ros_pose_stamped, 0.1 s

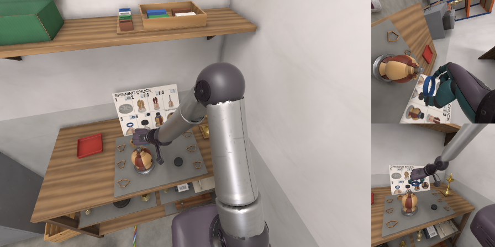R 515 300 243, 63 0 -78, -1 100 0, 35, tips 15 12 124, 15 80 125, 6 45 62, -10 43 55, -22 42 51. Camera 19 146 912, 65 -7 -75, -11 -99 0
pose: {position: {x: 0.5150, y: 0.2999, z: 0.2432}, orientation: {x: -0.004, y: 0.942, z: 0.000, w: 0.335}}
gripper: {position: 0.0350}
thumb: {thumb_x: 0.0152, thumb_y: 0.0125, thumb_z: 0.1244}
index: {index_x: 0.0155, index_y: 0.0802, index_z: 0.1254}
middle: {middle_x: 0.0061, middle_y: 0.0447, middle_z: 0.0624}
ring: {ring_x: -0.0101, ring_y: 0.0432, ring_z: 0.0555}
little: {little_x: -0.0219, little_y: 0.0416, little_z: 0.0512}

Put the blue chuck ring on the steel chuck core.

pose: {position: {x: 0.4929, y: 0.3394, z: 0.2168}, orientation: {x: -0.021, y: 0.942, z: 0.005, w: 0.335}}
gripper: {position: 0.0200}
thumb: {thumb_x: 0.0160, thumb_y: 0.0303, thumb_z: 0.1214}
index: {index_x: 0.0170, index_y: 0.0618, index_z: 0.1225}
middle: {middle_x: 0.0061, middle_y: 0.0448, middle_z: 0.0623}
ring: {ring_x: -0.0104, ring_y: 0.0427, ring_z: 0.0556}
little: {little_x: -0.0213, little_y: 0.0409, little_z: 0.0514}
